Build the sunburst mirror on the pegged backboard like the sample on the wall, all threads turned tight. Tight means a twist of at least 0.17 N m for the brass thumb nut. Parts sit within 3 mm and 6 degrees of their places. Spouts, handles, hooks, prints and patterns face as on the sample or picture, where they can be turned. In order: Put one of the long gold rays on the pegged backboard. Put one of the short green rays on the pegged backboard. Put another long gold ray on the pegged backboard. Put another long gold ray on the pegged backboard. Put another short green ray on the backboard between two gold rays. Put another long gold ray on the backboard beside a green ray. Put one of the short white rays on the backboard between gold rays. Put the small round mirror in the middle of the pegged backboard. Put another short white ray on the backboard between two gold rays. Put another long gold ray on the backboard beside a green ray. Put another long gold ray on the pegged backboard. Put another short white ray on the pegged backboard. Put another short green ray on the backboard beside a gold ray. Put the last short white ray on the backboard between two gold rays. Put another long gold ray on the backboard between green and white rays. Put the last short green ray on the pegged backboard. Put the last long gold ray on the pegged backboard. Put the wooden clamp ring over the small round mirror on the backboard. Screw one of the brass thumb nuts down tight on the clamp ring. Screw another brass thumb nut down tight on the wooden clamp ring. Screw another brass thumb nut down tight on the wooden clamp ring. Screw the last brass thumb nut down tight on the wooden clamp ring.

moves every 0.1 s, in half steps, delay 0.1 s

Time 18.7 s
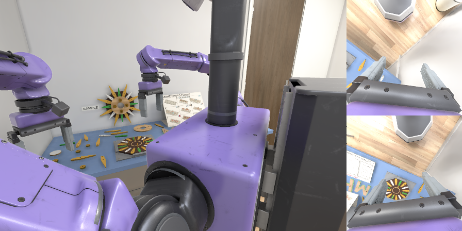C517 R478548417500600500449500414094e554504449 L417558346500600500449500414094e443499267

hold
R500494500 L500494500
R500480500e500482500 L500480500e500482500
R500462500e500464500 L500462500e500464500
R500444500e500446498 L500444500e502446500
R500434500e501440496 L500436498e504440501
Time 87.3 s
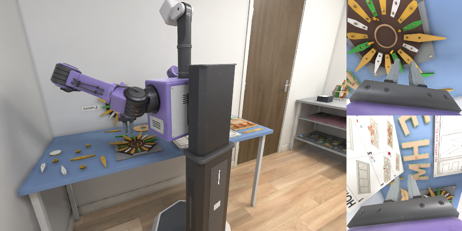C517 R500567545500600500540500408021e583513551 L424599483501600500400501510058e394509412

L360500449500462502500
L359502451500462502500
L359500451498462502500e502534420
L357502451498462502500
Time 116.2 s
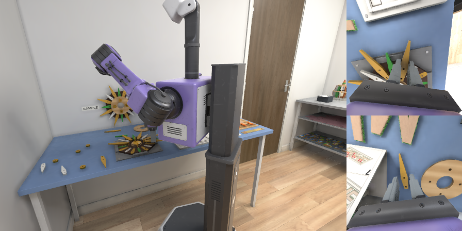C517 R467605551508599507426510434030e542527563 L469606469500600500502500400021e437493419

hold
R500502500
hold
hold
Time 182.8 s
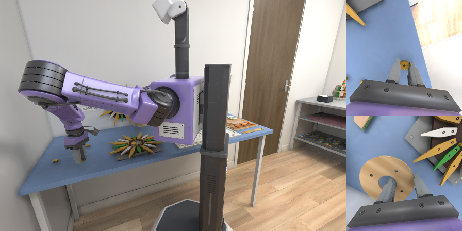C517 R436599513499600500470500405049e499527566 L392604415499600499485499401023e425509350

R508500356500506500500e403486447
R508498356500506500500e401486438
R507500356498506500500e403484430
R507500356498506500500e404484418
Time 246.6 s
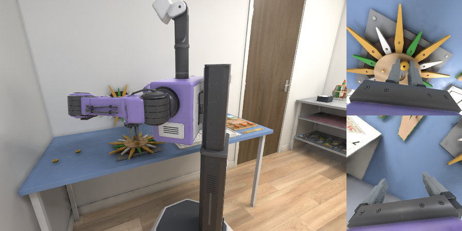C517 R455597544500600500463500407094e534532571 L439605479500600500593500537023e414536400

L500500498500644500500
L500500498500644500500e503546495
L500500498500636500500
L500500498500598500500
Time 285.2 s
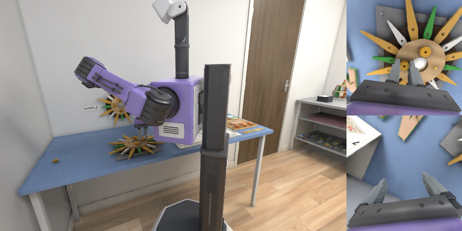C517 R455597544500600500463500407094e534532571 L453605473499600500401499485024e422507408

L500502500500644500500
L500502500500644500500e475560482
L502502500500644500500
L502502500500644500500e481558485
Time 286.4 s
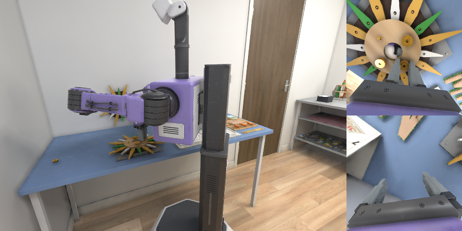C517 R455597544500600500463500407094e534532571 L453605473500600500570500571024e414532401

L500502498500644500500
L500502498500644500500e501548494
L500502498500642500500
L500502498500642500500e503546495
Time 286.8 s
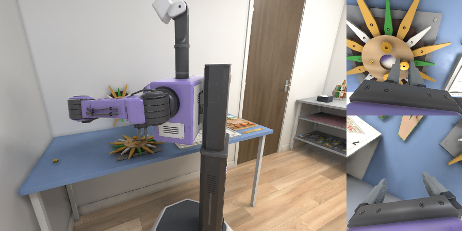C517 R455597544500600500463500407094e534532571 L453605473500600500600500509024e414539400

L500502498500642500500e504546493
L500502498500636500500
L500502498500600500500
hold
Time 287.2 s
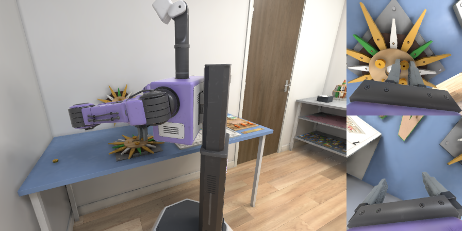C517 R455597544500600500463500407094e534532571 L453605473500600500578500437024e415546399

hold
hold
hold
L500502500500500500500
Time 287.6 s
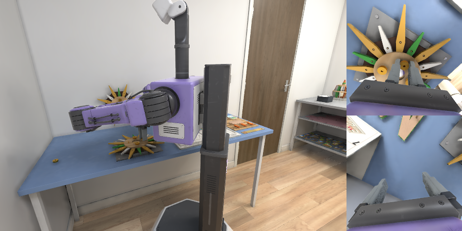C517 R455597544500600500463500407094e534532571 L453605473500600500567500425024e415546399

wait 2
L500502498500498500510
L500502498500488500508e500504498
L500502500500452500500
L500500500500410500500e497478503
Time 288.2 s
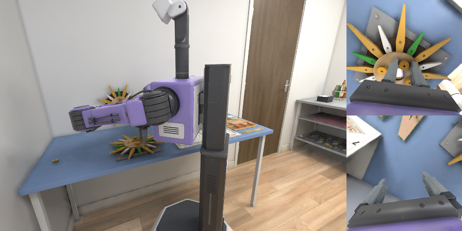C517 R455597544500600500463500407094e534532571 L453605473500600500568500427032e415546399

L500498500500376500500
L500498500500360500500e495460503
L500498500500358500500
L500500500500356500500e499462506
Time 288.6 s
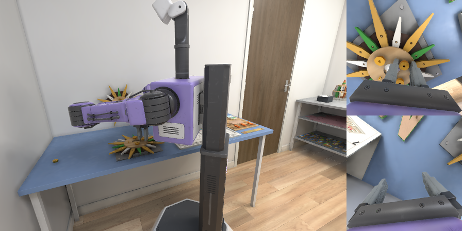C517 R455597544500600500463500407094e534532571 L453605473500600500599500484032e414540400

L500500500500356500500
L500500500500356500500e501458506
L500500500500358500500
L500500500500358500500e503458507
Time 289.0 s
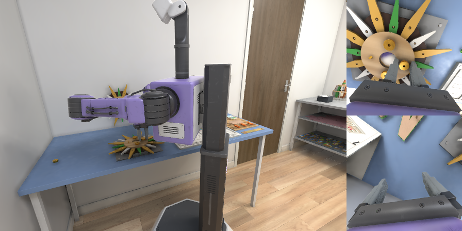C517 R455597544500600500463500407094e534532571 L453605473500600500580500560032e414533401

L500498500500358500500
L500500500500356500500e506456510
L500498500500356500500
L500500500500356500500e509456512
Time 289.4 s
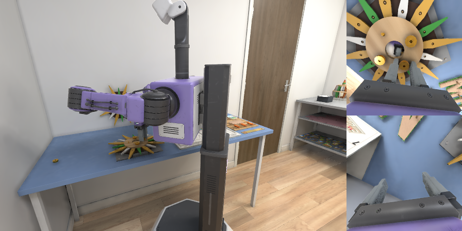C517 R455597544500600500463500407094e534532571 L453605473500600500513500599032e415525403

L500500500500358500500
L500500500500358498500e513456513
L500500500500358498500
L500500498500356500500e517450514
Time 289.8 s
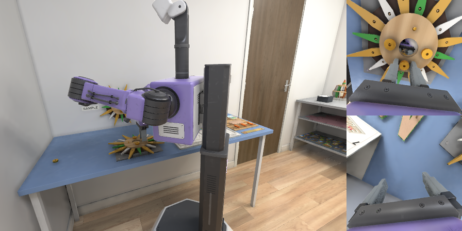C517 R455597544500600500463500407094e534532571 L453605473500600500438500579032e417517405

L500498498500356500500
L500498498500356500500e524452520
L500500500500356500500
L500500500500358498500e530450521
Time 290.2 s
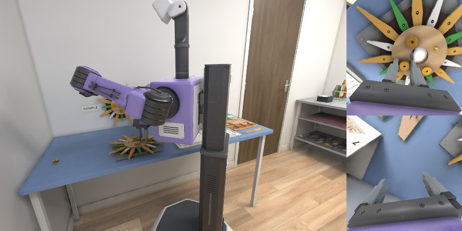C517 R455597544500600500463500407094e534532571 L453605473499600501401499510032e421509407

L500500500500358498500
L500500500500358498500e536448523
L500500500500356500500
L500500500498356500500e545450527
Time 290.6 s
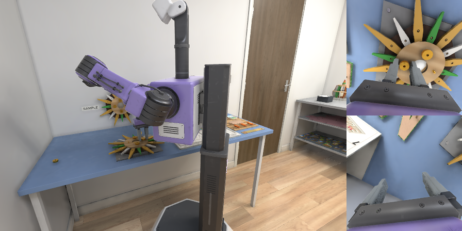C517 R455597544500600500463500407094e534532571 L453605473500600500423500436032e427500411

L500500500498356500500
L500500500500358500500e551454526
L500498500500358500500
L500498500500366500500
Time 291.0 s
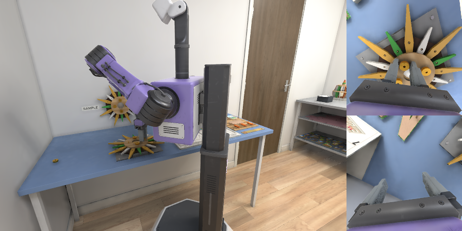C517 R455597544500600500463500407094e534532571 L453605473500600499502500400032e436491416

L498498500500404500500
L500500500500456500488e517488508
L500500498500528500500
L500500500500586500500e455530479
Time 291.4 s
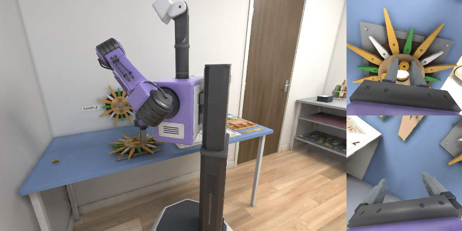C517 R455597544500600500463500407094e534532571 L453605473500600499541499409023e441488418

L500500500500624500500
L500500500500640500500e436552467
L500500500500642498500
L500500500500644498500
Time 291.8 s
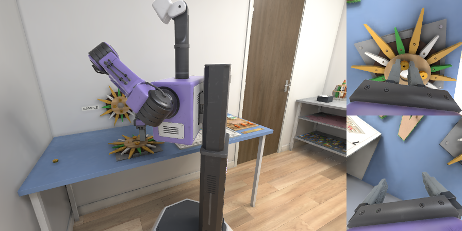C517 R455597544500600500463500407094e534532571 L453605473499600499478499402023e432495414

L500500500500642498500e449556470
L500500500500644500500
L500500500500642498500e455562471
L500500500500644498500
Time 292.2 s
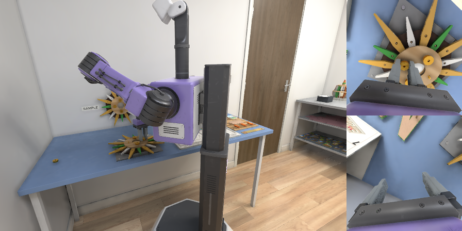C517 R455597544500600500463500407094e534532571 L453605473499600500415499448023e424503410

L500500500500642498500e465562475
L500500500500644500500
L500500500500642500500e472560479
L502500500500642500500
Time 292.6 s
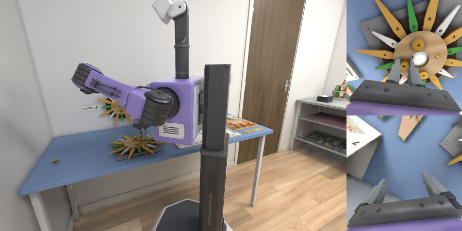C517 R455597544500600500463500407094e534532571 L453605473499600500406499534023e419512406

L502500500500642500500e478558481
L502500500500644500500
L502500500500644500500e484554482
L502500500500644500500
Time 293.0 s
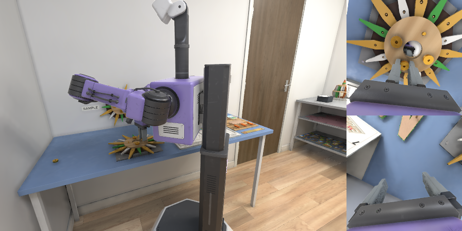C517 R455597544500600500463500407094e534532571 L453605473500600500450499587023e416521403

L502500500500642500500e490552490
L502500500500642500500
L502500500500642500500e492552488
L500500500500644500500
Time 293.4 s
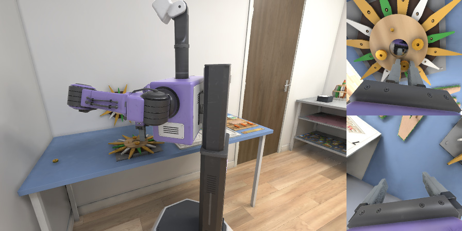C517 R455597544500600500463500407094e534532571 L453605473500600500527500596023e415529402

L500500500500644500500e496552489
L500500500500644500500
L500500498500644500500e500550492
L500502498500642500500
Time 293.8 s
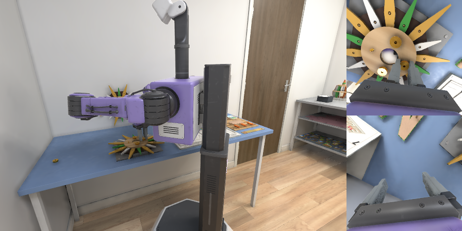C517 R455597544500600500463500407094e534532571 L453605473500600500588500548023e414537400

L500502498500642500500e502546492
L500502498500642500500
L500502498500644500500e505546495
L500502498500636500500
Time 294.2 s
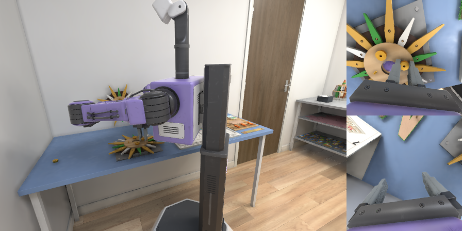C517 R455597544500600500463500407094e534532571 L453605473500600500596500470023e415543399

L500502500500600500500
hold
hold
hold
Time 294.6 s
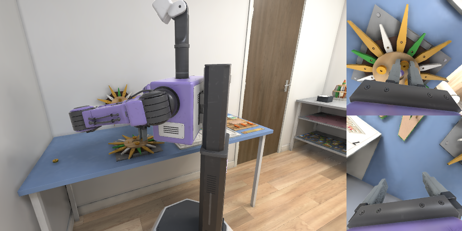C517 R455597544500600500463500407094e534532571 L453605473500600499567500426023e415547399

hold
L500502500500500500500
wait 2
L500502500500498500509
L500502500500488500500
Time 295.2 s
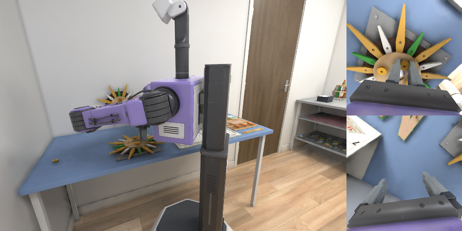C517 R455597544500600500463500407094e534532571 L453605473500600499566500425026e415547399

L500500498500452500500e498492500
L500498498500410500500
L500498498500376500500e497468505
L500498500500362500500
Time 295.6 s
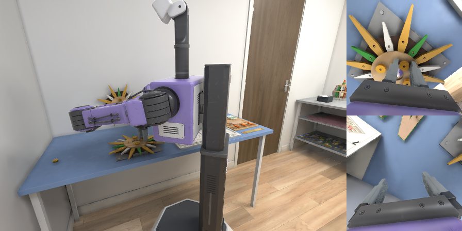C517 R455597544500600500463500407094e534532571 L453605473500600499585500447032e415544399

L500500500500358500500e498460508
L500500500500356500500
L500500500500356500500e500460508
L500500500500356500500
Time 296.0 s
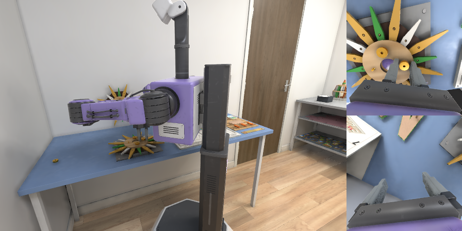C517 R455597544500600500463500407094e534532571 L453605473500600500597500523032e414537400

L500500500500356500500e502460509
L500500500500358500500
L500498500500358500500e506458512
L500500500500358500500
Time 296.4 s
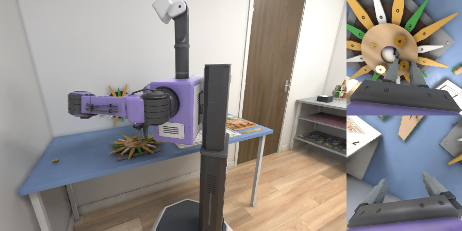C517 R455597544500600500463500407094e534532571 L453605473500600500551500586032e415530401

L500498500500356500500e508458512
L500500500500356500500
L500500500500356500500e510452510
L500500500500358500500
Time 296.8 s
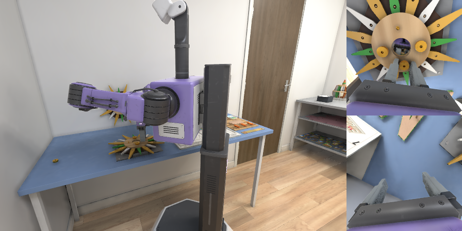C517 R455597544500600500463500407094e534532571 L453605473500600501474499596032e416522403

L500500500500358498500e515452514
L500498500500356498500
L500498500500356498500e519452515
L500498500498356500500
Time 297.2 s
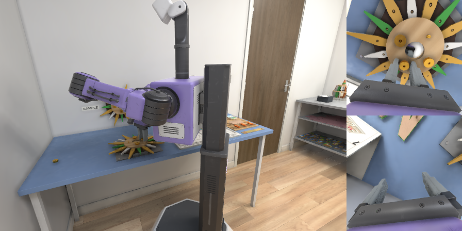C517 R455597544500600500463500407094e534532571 L453605473500600501412499548032e419513406

L500500498498358500500e524452520
L500500500500358500500
L500500500500358500500e530450519
L500500500500356500500
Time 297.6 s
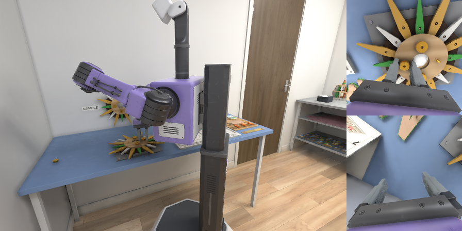C517 R455597544500600500463500407094e534532571 L453605473499600500404499471032e423505409

L500500500500356500500e538448523
L500500500500356500500
L500500498500358500500e546450525
L500500498500358500500
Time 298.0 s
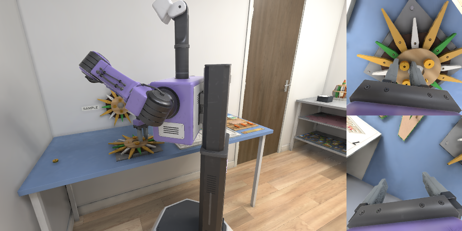C517 R455597544500600500463500407094e534532571 L453605473499600500454499411032e430496414

L500498500500358500500e555452527
L500498500500364500500
L498498500500404500500
L500500500500456500489
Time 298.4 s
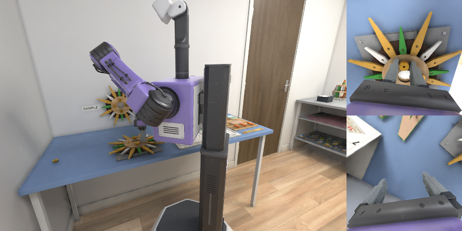C517 R455597544500600500463500407094e534532571 L453605473500600499530499405032e440489418

L498500500500528500500e482512490
L500500500500586500500
L500500500500626498500e439546470
L500500500500642498496
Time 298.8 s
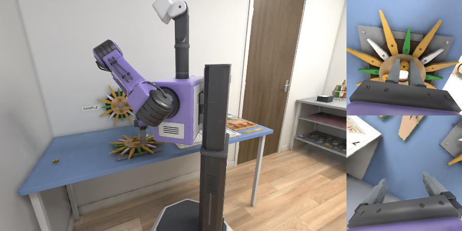C517 R455597544500600500463500407094e534532571 L453605473499600499517499402024e436492416

L500500500500644498500e440556468
L500500500500644498500
L500500500500644500500e448562469
L500500500500646500500
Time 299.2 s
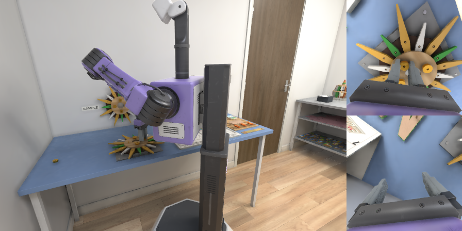C517 R455597544500600500463500407094e534532571 L453605473499600500441499419024e427500411

L500500500500646500500e457562472
L500500500500644500500
L500500500500644500500e469558476
L500500500500644500500
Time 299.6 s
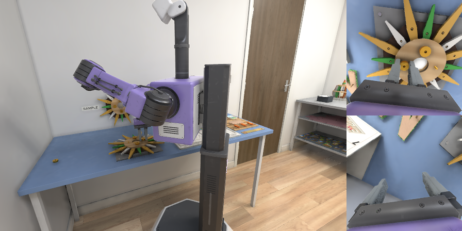C517 R455597544500600500463500407094e534532571 L453605473499600500400499497024e421509407

L502500500500646498500e474556478
L502500500500646498500e478556481
L502500500500646500500
L502500500500644500500e483556484
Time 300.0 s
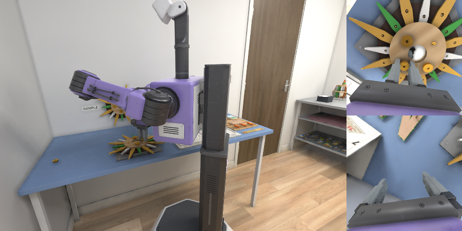C517 R455597544500600500463500407094e534532571 L453605473500600500429499571024e417518404

L502500500500644500500
L502500500500644498500e487556485
L502500500500646498500
L502500500500646498500e492552488
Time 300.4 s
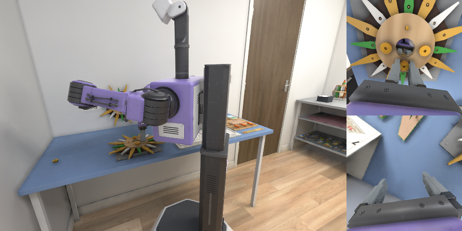C517 R455597544500600500463500407094e534532571 L453605473500600500502500600024e415526402

L502498500500646500500
L502498500500644500500e494550490
L502498498500644500500
L500498498500638500500e498550489
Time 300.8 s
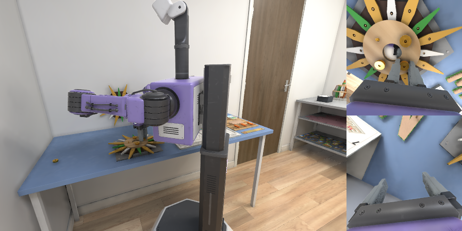C517 R455597544500600500463500407094e534533571 L453605473500600500566500575024e414534401

L500498498500602500500
L500498498500560500500
hold
hold
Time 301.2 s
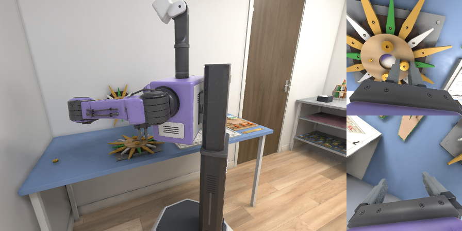C517 R455597544500600500463500407094e534532571 L453605473500600500595500531024e414538400

hold
hold
hold
L500500500500502500510
L500500500500502500508
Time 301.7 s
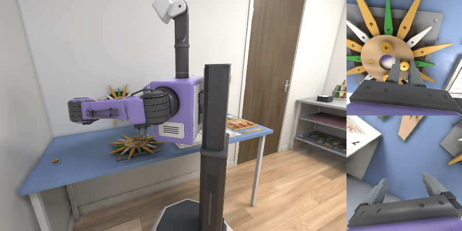C517 R455597544500600500463500407094e534532571 L453605473500600500595500530024e414538400

hold
hold
L500496498
L500482498
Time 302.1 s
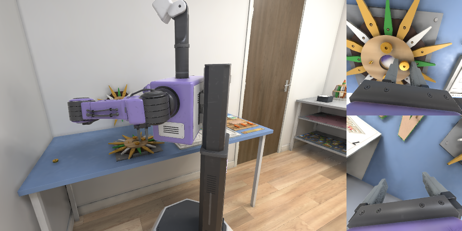C517 R455597544500600500463500407094e534532571 L453605473500600500596500529032e414538400

L495468497500498500500
L474464490500488500500
L449470480500476500500
L431482472500462500500e490486446
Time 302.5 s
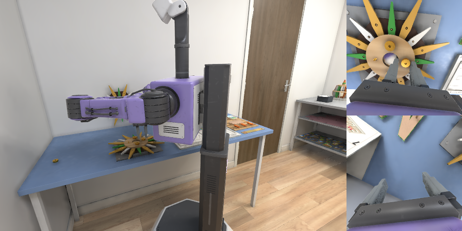C517 R455597544500600500463500407094e534532571 L450601472500600500594500534032e413535397

L422490466500454500500
L420496465500452500500
L420498465500450500500
L419500467500450500500
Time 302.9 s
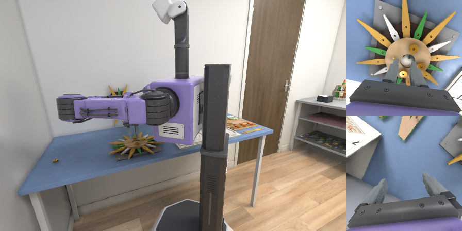C517 R455597544500600500463500407094e534532571 L435599466501600500580499560032e412533387

L419500467500450500503
L420500465498450500500e501494451
L422500466498450500500e502496455
L420500465500450500500e504496458
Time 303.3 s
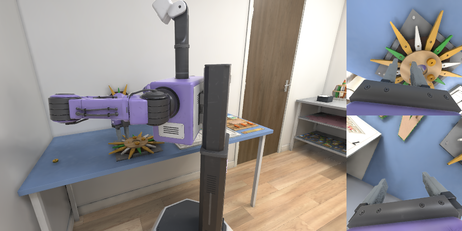C517 R455597544500600500463500407094e534532571 L424599461501600500563499578035e412531379

L419500467500450502500e503498460
L419500467500450502500
L419500467500452500500
L419500467500450500500
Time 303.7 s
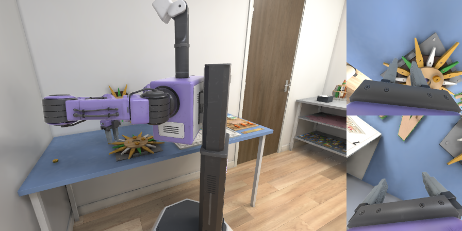C517 R455597544500600500463500407094e534531571 L409599455501600500536499593035e413531373

L420500465500450500500
L420500465500450500500
L420500465500450500500e504498481
L419500467500450500500e504500484
